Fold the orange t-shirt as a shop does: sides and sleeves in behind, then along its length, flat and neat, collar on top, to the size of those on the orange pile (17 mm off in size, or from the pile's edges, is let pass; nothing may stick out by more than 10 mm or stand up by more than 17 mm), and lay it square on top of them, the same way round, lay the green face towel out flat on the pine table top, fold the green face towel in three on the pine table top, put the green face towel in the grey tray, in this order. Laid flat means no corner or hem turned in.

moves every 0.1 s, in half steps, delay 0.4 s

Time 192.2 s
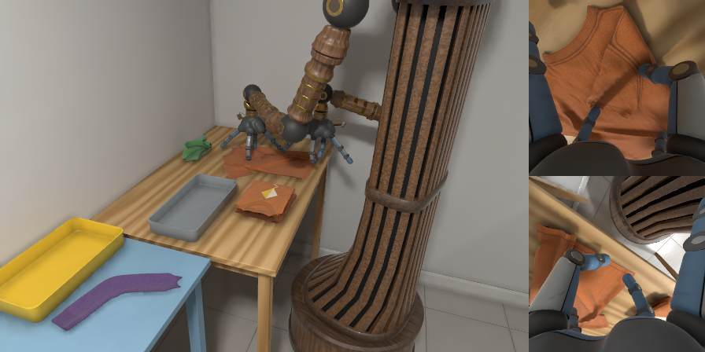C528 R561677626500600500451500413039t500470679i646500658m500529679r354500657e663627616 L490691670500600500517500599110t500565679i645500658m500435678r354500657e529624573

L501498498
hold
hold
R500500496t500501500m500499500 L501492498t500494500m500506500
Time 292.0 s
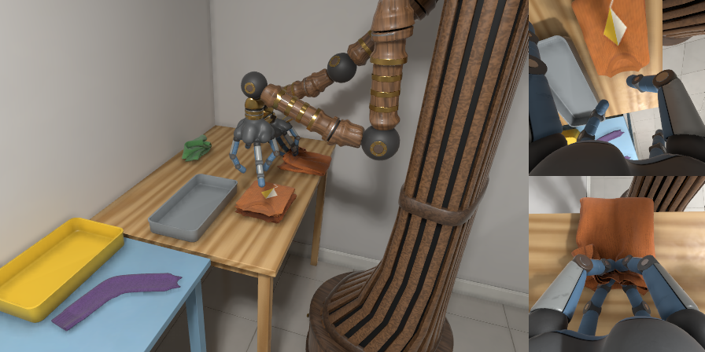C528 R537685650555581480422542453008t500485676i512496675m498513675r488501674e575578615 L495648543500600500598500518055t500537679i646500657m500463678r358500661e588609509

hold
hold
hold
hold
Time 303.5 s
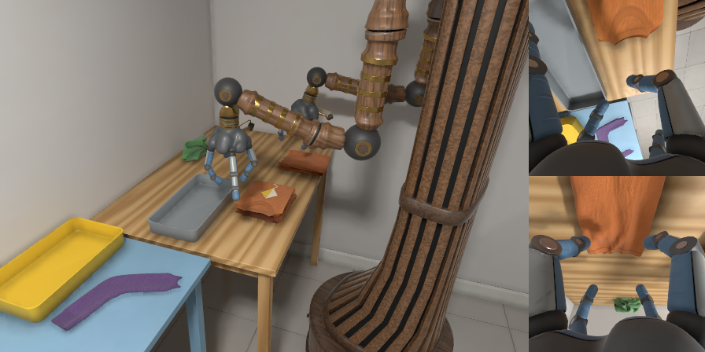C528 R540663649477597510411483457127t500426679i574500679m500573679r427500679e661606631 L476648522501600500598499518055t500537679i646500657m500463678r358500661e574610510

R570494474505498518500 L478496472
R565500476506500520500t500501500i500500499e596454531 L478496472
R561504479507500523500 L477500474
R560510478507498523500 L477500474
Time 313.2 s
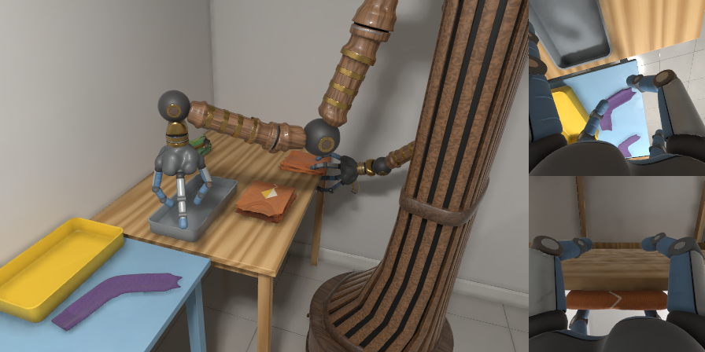C528 R568703639410530533456433441121t500430679i570500679m500571679r430500678e678602570 L445648487501600500598500518055t500537679i646500657m500463678r358500661e544604505

R515504496
R513504495
Rm505494499
hold
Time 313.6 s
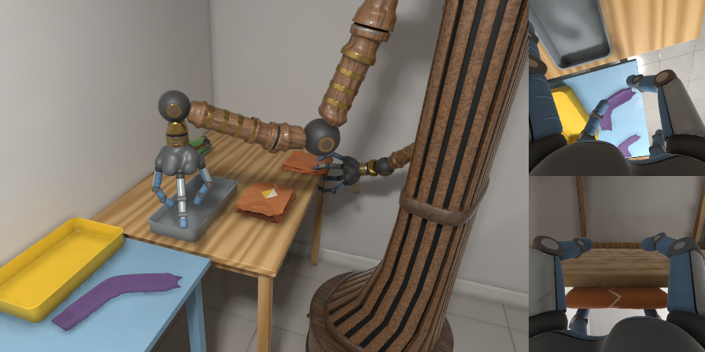C528 R570703638410530533456433441121t500430679i570500679m500570679r430499679e680601569 L445648487501600500598500518055t500537679i646500657m500463678r358500661e544605505

R505504498
Rr505498500
hold
Rt500501500i498500500m502495500r504499500
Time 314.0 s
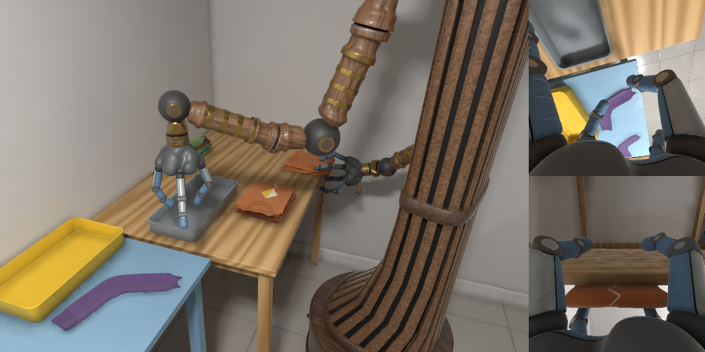C528 R572703638410530533456433441121t500430679i570500679m500570679r430500679e681601569 L445648487501600500598500518055t500537679i646500657m500463678r358500661e544604505

R505498498i499500500m502496500
R505492498
R505488498i501500500
R508486497498498499500t500501500i499500500m501497500r502500500
R505486498
R504486500500500500500t500502500i498500500m499498500r502501500
R504486500t500503499i495500499m499495499r505500499
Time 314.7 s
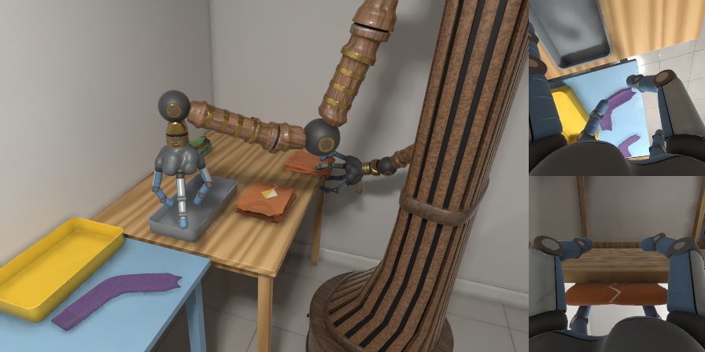C528 R573702638411531533455433441119t500431679i569500679m501569679r431499679e682600568 L445648487501600500598500518055t500537679i646500657m500463678r358500661e544605505

R505488498t500502500i498500500m499498500r502500500
R507488499t500502500i497500500m499497500r503500500
R507490499t500506500i492500499m500492499r508500499
R507490499t500504500i497500500m500498500r502500500
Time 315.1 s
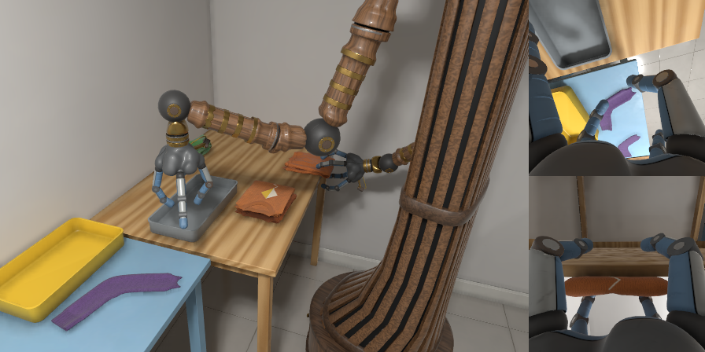C528 R573699637411531532455433441115t500432679i568500679m501567679r433500679e685599567 L445648487501600500598500518055t500537679i646500657m500463678r358500661e544605505

R507490499t500504500i495500500m500494500r505500500
R505490498i499500501m500499501r501500501
R505490498i498500500m500498500r502500500
R504490500t500506500i492500499m500492499r508500499
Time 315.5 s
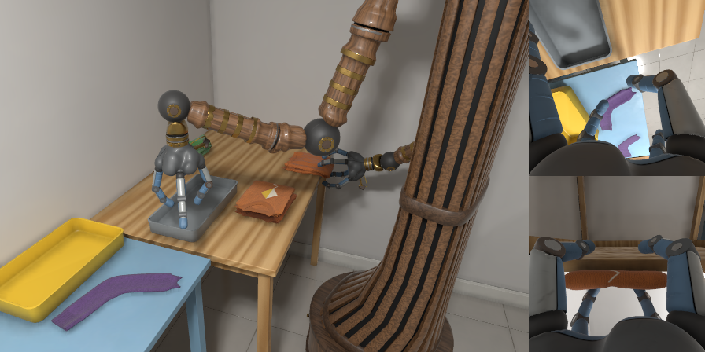C528 R574697637411532532455433441104t500437679i561500678m500560678r439500678e688598566 L445648487501600500598500518055t500537679i646500657m500463678r358500661e544604505

R504492500t500504500i495500500m500495500r505500500
R504494500t500505500i496500500m500495500r504500500
R504494500t500505500i496500500m500496500r504500500
R503494499i496500500m500495500r504500500
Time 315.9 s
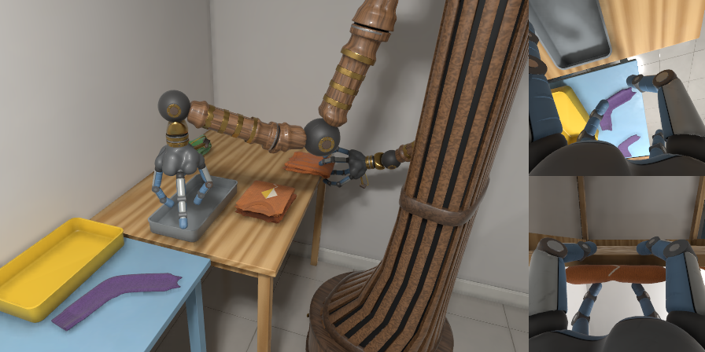C528 R575695636411531532455433441100t500439679i560500679m500559679r441500679e689597565 L445648487501600500598500518055t500537679i646500657m500463678r358500661e544604505

R503496499t500506500i493500500r507500500
R504496500i496500500m500496500r504500500
R504496500t500506500i494500500m500496500r506500500
Rm500496500
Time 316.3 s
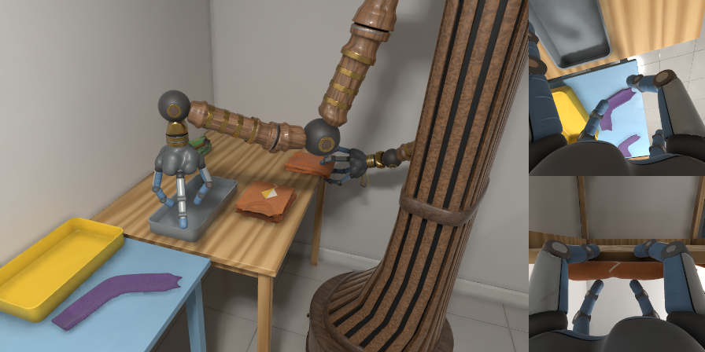C528 R576694636411532532455433441087t500446679i554500679m500552679r447500679e691596565 L445648487501600500598500518055t500537679i646500657m500463678r358500661e543604505

R504500497t500504500i496500500m500496500r504500500
Rt500504500i496500500m500496500r504500500
R504498500t500504500i496500500m500496500r504500500
Rt500501500i499500500m500499500r500501500
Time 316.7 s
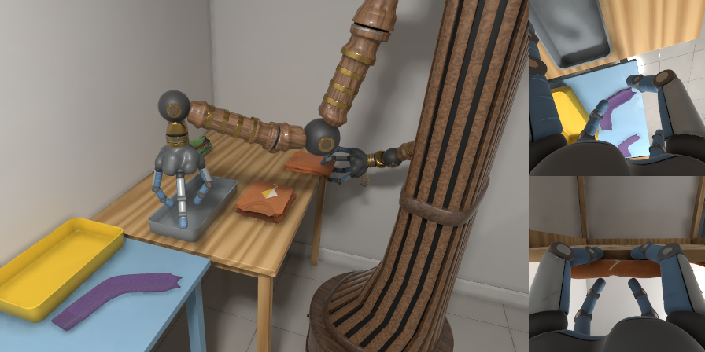C528 R576693636411531532455433441074t500453679i547500678m500546679r454500678e691596564 L445648487501600500598500518055t500537679i646500657m500463678r358500661e543604505

R502500501t500504499i493500498m500493498r507500498
Rt500509496i487500495m500486495r513500495
Rt500512496i483500494m500483494r517500494
Rt500509497m500487495r513500495
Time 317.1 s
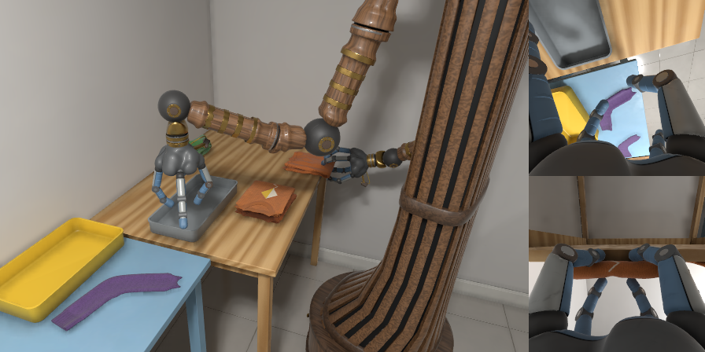C528 R576693636411531532455433441064t500458679i542500678m500542679r458500678e692596564 L445648487501600500598500518055t500537679i646500657m500463678r358500661e543604505

Ri494500498m500494498r506500498
Rt500500501i501500502m500501502r499500502
Rt500498502i504500503m500505503r495500503
Rt500497503i505500504m500506504r494500504
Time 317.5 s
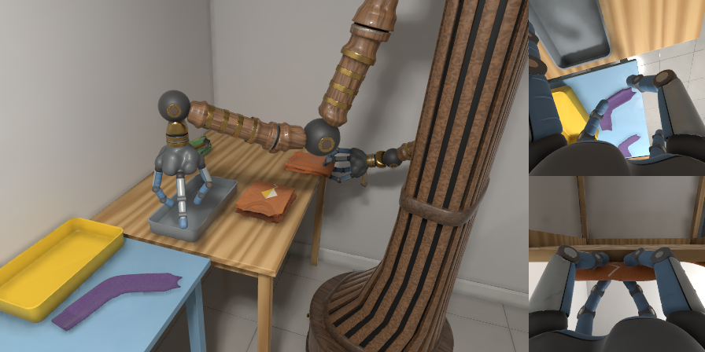C528 R576693636411531532455433441040t500468675i529500674m500528674r472500674e692596564 L445648487501600500598500518055t500537679i646500657m500463678r358500661e544604505

Ri505500503
Rt500498501m500503502r497500502
Rt500499501m500502501
Ri502500501m500502501r498500501
Rt500502499i497500499m500498499r502500499
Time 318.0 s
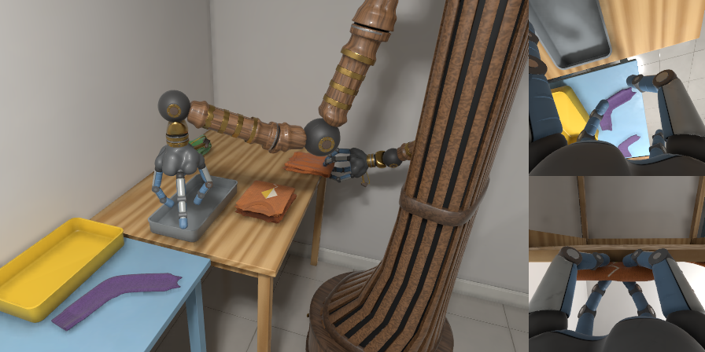C528 R576693636411531532455433441041t500468676i529500676m500529675r471500675e692596564 L445648487501600500598500518055t500537679i646500657m500463678r358500661e544604505

Rt500507498i491500497m500491497r509500497
Rt500511496i485500494m500485494r515500494
hold
Rt500507497i491500496m500491496r509500496
Rt500504499i494500498m500494498
R503502499r504500499
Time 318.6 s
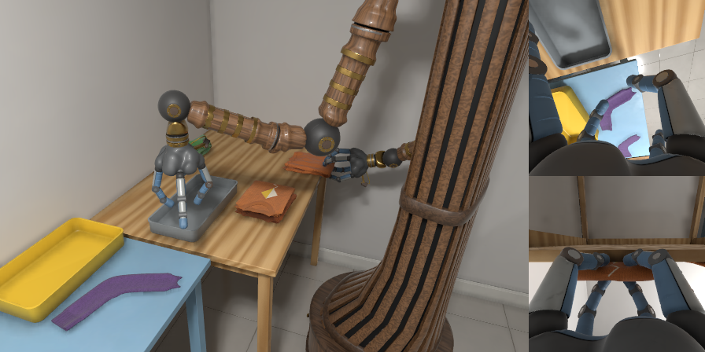C528 R576693636411531532455433441041t500469677i529500677m500529676r471500676e692596564 L445648487501600500598500518055t500537679i646500657m500463678r358500661e544604505

Rt500502500i496501499m501495499
Rt500503499i495501498m501495498r503500499
Rm501494498r503500499
Rt500503499i495501498r504500499
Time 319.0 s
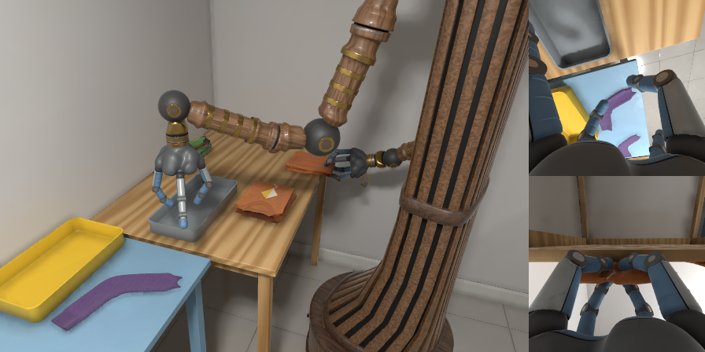C528 R576693636411531532455433441020t500479674i518499673m499518673r483500671e692596564 L445648487501600500598500518055t500537679i646500657m500463678r358500661e544604505

hold
Rt500503499i494502498m502494497
Rt500503499r504500499
hold
Rt500503499i494502497m502493497
Rt500504499i493502497r504500498
hold
R502496501499500497500m502492497r505500498 L502498496
R502488501498500495500t500504498i492502496 L502498492
R502482501497500492500m502492496 L501496489
R502478501497500492500t500505498m502492495r506499497 L500496487
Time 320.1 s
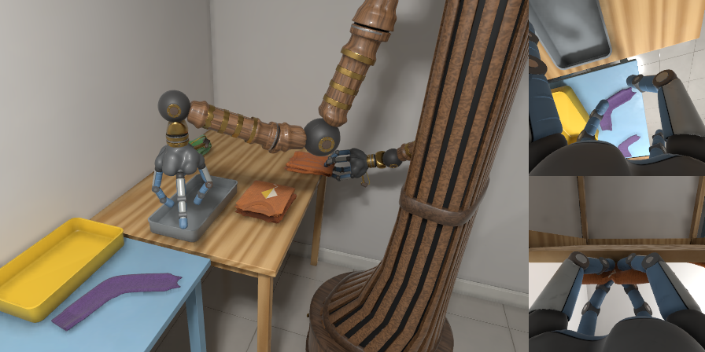C528 R576693636411531532455433441015t500482675i517498674m498516674r486500673e691596564 L445648487501600500598500518055t500537679i646500657m500463678r358500661e544604505

R502476501495500491500 L499498484
R502474501496500489500i492502496m502492496 L499498484
R502474501496500489500i491502496m502491496e547488536 L499498484
R502476501497500492500r506500497 L500498487
